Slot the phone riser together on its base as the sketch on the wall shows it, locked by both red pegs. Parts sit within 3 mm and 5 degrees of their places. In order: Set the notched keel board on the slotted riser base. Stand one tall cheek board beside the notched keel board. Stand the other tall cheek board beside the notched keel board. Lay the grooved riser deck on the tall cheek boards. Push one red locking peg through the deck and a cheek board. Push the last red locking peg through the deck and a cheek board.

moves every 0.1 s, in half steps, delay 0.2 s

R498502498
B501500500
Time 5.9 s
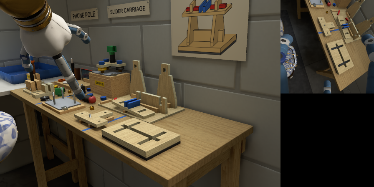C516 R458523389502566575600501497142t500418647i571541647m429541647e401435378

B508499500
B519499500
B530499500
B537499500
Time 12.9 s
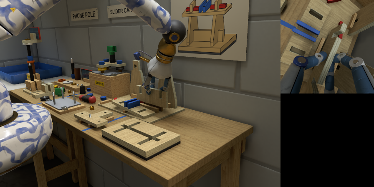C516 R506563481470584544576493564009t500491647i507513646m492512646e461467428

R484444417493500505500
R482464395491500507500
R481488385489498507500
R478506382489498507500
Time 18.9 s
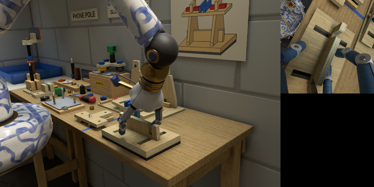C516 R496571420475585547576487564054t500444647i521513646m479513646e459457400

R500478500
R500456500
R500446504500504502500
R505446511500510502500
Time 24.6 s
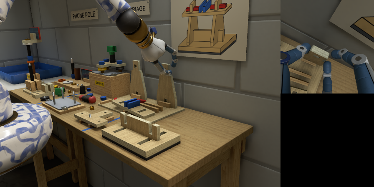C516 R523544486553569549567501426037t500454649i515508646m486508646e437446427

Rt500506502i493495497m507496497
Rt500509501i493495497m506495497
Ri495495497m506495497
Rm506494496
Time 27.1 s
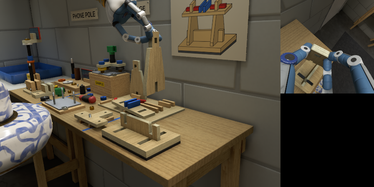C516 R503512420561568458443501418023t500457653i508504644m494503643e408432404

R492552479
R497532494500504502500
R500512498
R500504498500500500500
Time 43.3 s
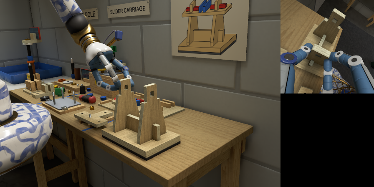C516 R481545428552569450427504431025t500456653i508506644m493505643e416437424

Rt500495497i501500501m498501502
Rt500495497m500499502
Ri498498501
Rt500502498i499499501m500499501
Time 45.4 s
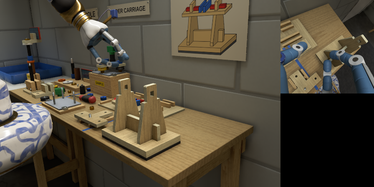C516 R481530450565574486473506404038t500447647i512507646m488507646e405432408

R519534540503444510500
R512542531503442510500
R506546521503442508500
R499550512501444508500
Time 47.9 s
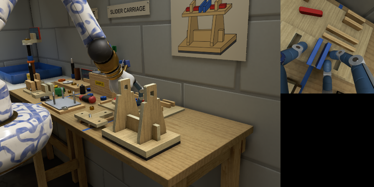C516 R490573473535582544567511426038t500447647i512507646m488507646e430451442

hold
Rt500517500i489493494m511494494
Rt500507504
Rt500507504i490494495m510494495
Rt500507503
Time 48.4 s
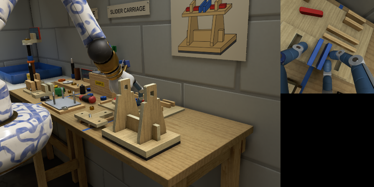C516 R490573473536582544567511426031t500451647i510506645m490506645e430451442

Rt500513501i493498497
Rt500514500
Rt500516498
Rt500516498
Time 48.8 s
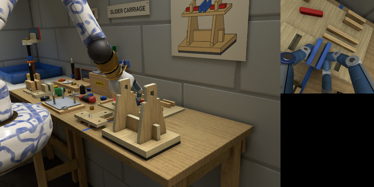C516 R490573473536582544567511426018t500460652i506502644m494502643e430451442

hold
hold
hold
R502484498
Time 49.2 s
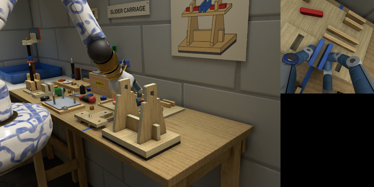C516 R490573473535582544567511426017t500465652i506505644m494505644e430451442

R502462496
R499442490i491492493
R496430482i490491492
R497420472
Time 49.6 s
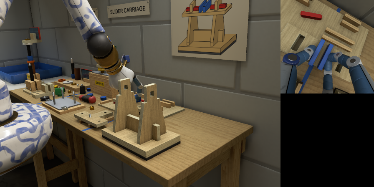C516 R490567473535582544567511426017t500466653i506505645m494505644e429447438

R496414464
R495412452498498500500
R495412440
R494418428498500500500
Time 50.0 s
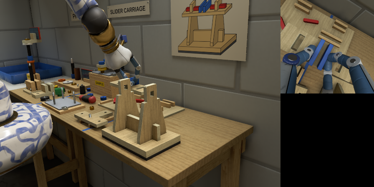C516 R489548466536582544567510427017t500465653i505505644m494505644e420437419

R493426420498500500500
R498436412496500500500
R501446403496500500500
R502458397
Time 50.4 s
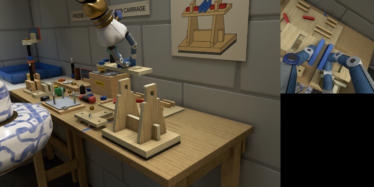C516 R488529450536582544568509427017t500465653i505505644m494505644e406432400

R502470393496498500500
R495486390
R489502390
R480524400498500500500
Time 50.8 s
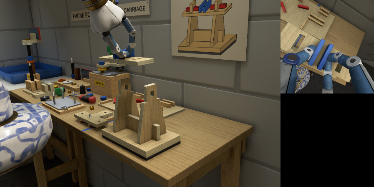C516 R489520428537583543569507428017t500465653i505505644m494505644e396432387

R479540418
R495540456496500500500
R513532492
R513522505
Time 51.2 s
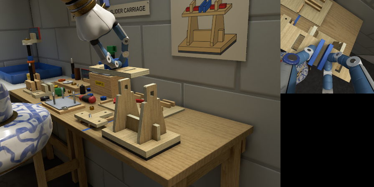C516 R485525408538583542569506427017t500465653i505505644m494505644e392433382

R504510502
hold
hold
R519502522496498496500
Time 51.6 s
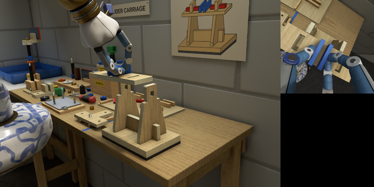C516 R487529408537583541569505427017t500465653i505505644m494505644e396432385

R535500542491498491500
R540502548489498489500
R535502540489498489500
R521508524493498493500
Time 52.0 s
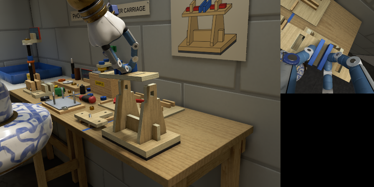C516 R492528414540584537569499428017t500465653i505505644m494505644e399432388

R509514509498500496500
R504512498
R504508496
R506506495
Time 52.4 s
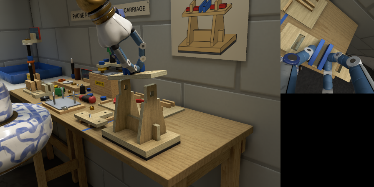C516 R496530418543584534570493429017t500465653i505505644m494505644e403432392

R506506495
R502508498502500502500
R498512500504500504500
R498514502507500505500
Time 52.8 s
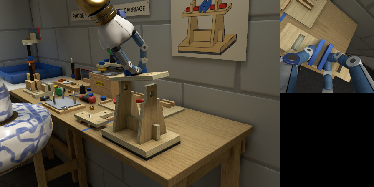C516 R497531418543583534570493429017t500465653i505505644m494505644e404432393

R500514502507500505500
R502512500504500504500
R502510498502500502500
R502506496
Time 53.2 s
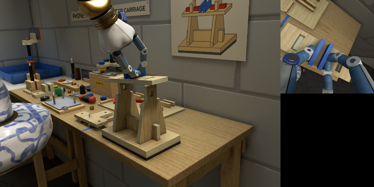C516 R497533418540583538570498428017t500465653i505505644m494505644e407432396

R504504496
R506504495
R506506495502498502500
R502508498504500504500
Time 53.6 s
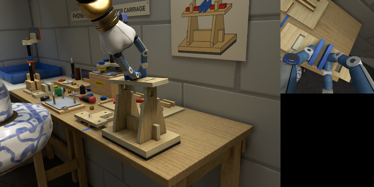C516 R497534417540583538570499428017t500465653i505505644m494505644e409432398

R502508498507500505500
R500508498509500507500
R500510500509500507500e521504522
hold
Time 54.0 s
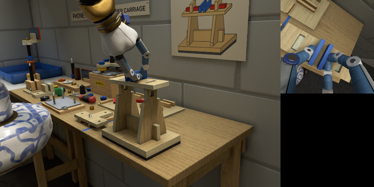C516 R498535417537583541570504429017t500465653i505505644m494505644e412432401

hold
hold
hold
R502516500500498502500
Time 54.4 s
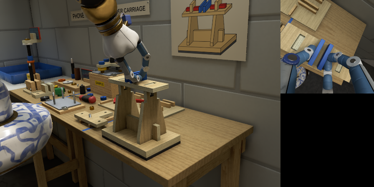C516 R497536417535583544570508429017t500465653i505505644m494505644e415433404

R502530500
R502534500
R500530500500500502500
R500524500
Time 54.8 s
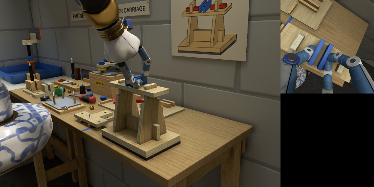C516 R498540417534583544570509430017t500465653i505505644m494505644e418434407

R500518500
hold
R500504500
hold
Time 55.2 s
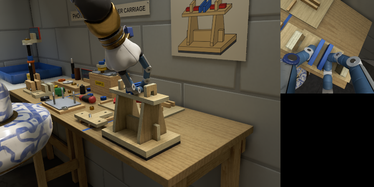C516 R498544417533583544570509430017t500465653i505505644m494505644e423436410

hold
Rt500497499i506500501m491504502
Rt500486499i509503502
Ri510503503
Rt500485499i510504503
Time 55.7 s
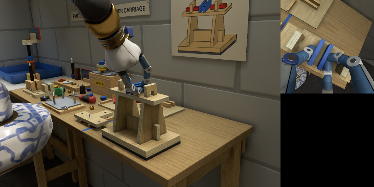C516 R498544417533583544570509430019t500464653i506505644m492506645e423436410

Rt500485498i505503502m495501502
Rt500485497i501501500m494502502
Rt500487497m492502504
Rt500485496i498500500m492503504
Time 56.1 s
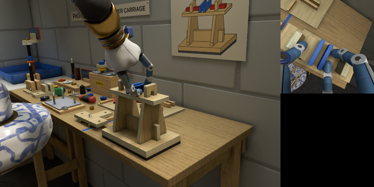C516 R498544417533583544570509430045t500443651i517509647m487508646e423436410

R500504500500498500500t500484495i499500500m492505504
Rt500482495m491508504
Rt500480494m490511504
Rt500479495m491513504
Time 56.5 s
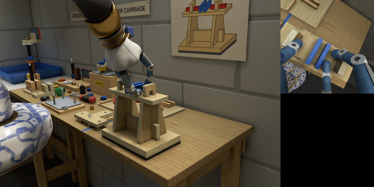C516 R498543417533583544571509430048t500436648i515509647m486505646e423436410

R496504504t500482496m492514504
R496494500m492514504
R494482497m490511504
R489466493m490505503
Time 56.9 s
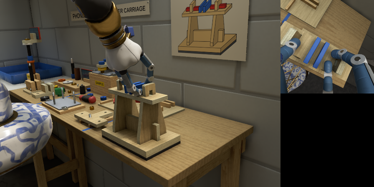C516 R498543416533583544570509430052t500432647i515509647m487511647e423436410

R489450493t500486496m494499500
R489444507505504506500t500490497m502494497
R485448530509508511500m506493497
R477466563512514517500m507495498
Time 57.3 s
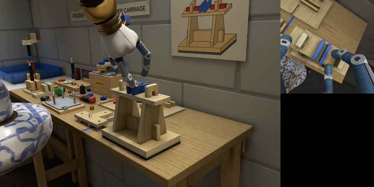C516 R496534415533583545570510430069t500417643i515509647m477515649e415433404

R470484590517518522500
R468508604519520526500
R468528606519520528500
R468540604517518526500
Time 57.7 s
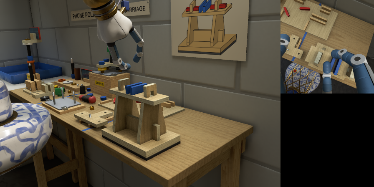C516 R490527431527583550560526424065t500415643i515509647m484509647e406432395

R467546600515518526500
R467552598513518527500
R469556600511516527500
R469560598511516527500
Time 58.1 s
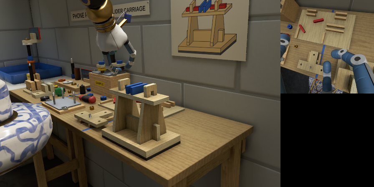C516 R482535454517581556541546421064t500415643i515509647m485508647e410432404

R469562596509516527500e528528585
R471560596509516527500
R472560594507516525500
R474558588505514524500
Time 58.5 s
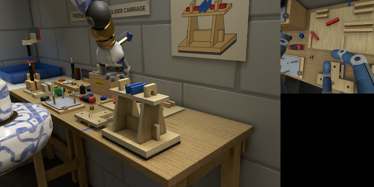C516 R475548475507580559520557420064t500415643i515509647m485508647e417437422

R477554579504512520500
R485550558503508512500
R494544535503504506500
R500528516
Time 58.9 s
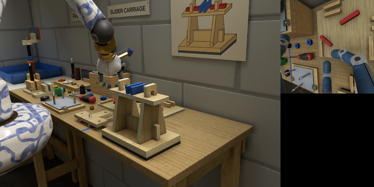C516 R468559494499579561503561421064t500415643i515509647m485508647e422445438

hold
hold
R502504498
R502508502
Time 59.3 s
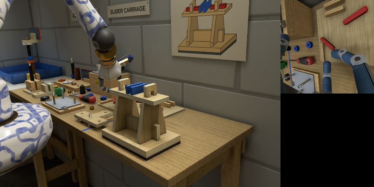C516 R468563497498579562501562421064t500415643i515509647m485508647e424449443

R500526518
R500544532500502500500
R500550534e505534540
R499542528
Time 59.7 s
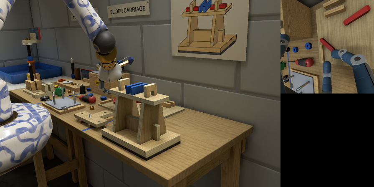C516 R468567500498579562501562421064t500415643i515509647m485508647e425451445

R500532518
R501524508500502500500
R500518502
R500516502
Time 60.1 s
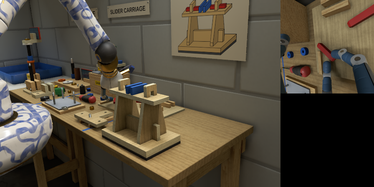C516 R468575505499579561500561421064t500415643i515509647m485508647e427458453

R500512502
hold
hold
hold
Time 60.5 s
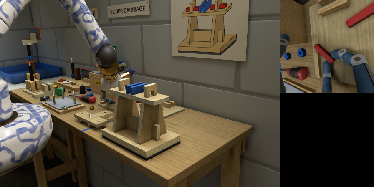C516 R468578506499579561500561421064t500415643i515509647m485508647e428460455

hold
Rt500513504i493496497m507497497
hold
Rt500513504i494496497m506497497
Rt500512502i493497496m507497497
Rt500510501
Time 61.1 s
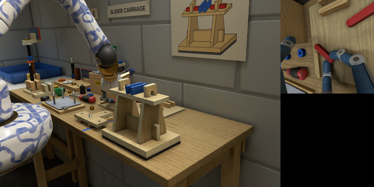C516 R468578505499579561500561421052t500426646i512506646m488506645e428460455

Rt500508501m507499498
Rt500507500i493499498
Rt500506500
Rt500505499
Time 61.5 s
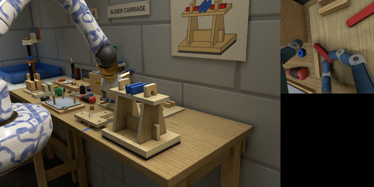C516 R468578505499579561500561421042t500438648i512505645m488505645e428460455

hold
hold
hold
R500480498
R501458494500498500500
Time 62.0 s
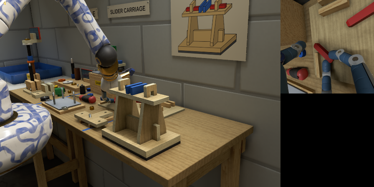C516 R468578505499579561500561421038t500444647i512505645m488505646e428460455

R509448475500494500500
R521446453500490500500
R530440432500486502500
R537436419500484502500
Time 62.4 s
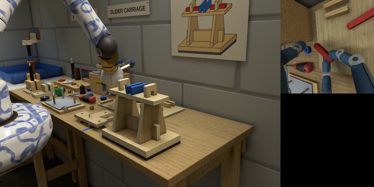C516 R469570503498579562501562421038t500444647i512505645m488505646e427455449

R540436409498482502500e506470451
R541438405498482502500
R543442402500482502500
R545444400500482502500
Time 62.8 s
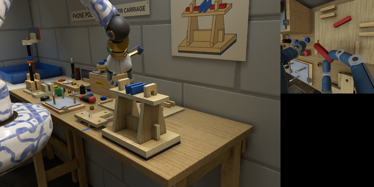C516 R478554484490579561512561422038t500444647i512505645m488505646e428448438

R545446398498482502500
R545450398498482502500
R546454396500480502500
R548458394500480502500e544516479
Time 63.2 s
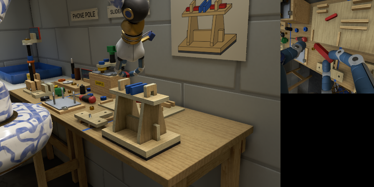C516 R487541462482579559521562424038t500444647i512505645m488505646e433445429

R548460394500482502500
R548466394498482502500
R548472392498480502500
R550480392500480502500
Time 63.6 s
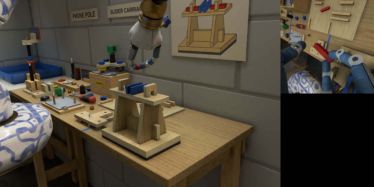C516 R498531439474579556531562428038t500444647i512505645m488505646e442448423

R550490390500482502500
R550500390500482502500
R548516394500482502500
R545534400500482502500e562566426
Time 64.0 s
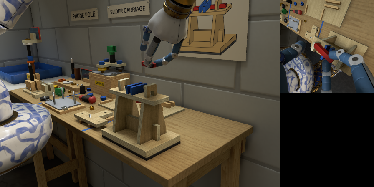C516 R509527414465579551541561432038t500444647i512505645m488505646e456456414

R538548413500486500500e547560422
R528554432500490500500e535554438
R505546473500492500500e516526478
R487532508e495492513
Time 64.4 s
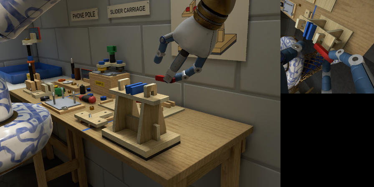C516 R518534394459578546548562438038t500444647i512505645m488505646e470470398

R485516514500500498500e492486515
R494506505
hold
hold
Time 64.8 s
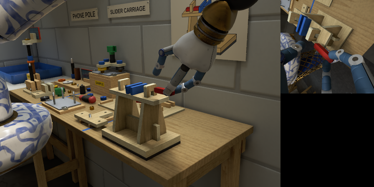C516 R517540394458578546549562439038t500444647i512505645m488505646e471472397

R499512512502498498500
R500522520
R499522522502498498500
R494518521
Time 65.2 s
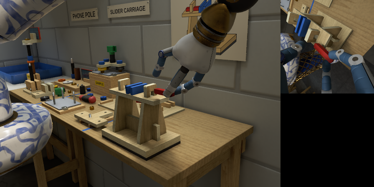C516 R517541395458578546550562440038t500444647i512505645m488505646e471472397

R490512519
R488506517
R488502516
R486502516500500498500
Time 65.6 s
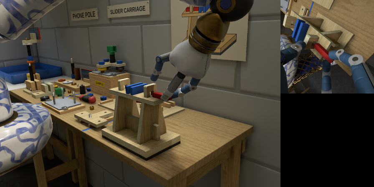C516 R515544400459579546551562440038t500444647i512505645m488505646e471471400

R482502518
R480500520
R480500522498500498500
R482500522
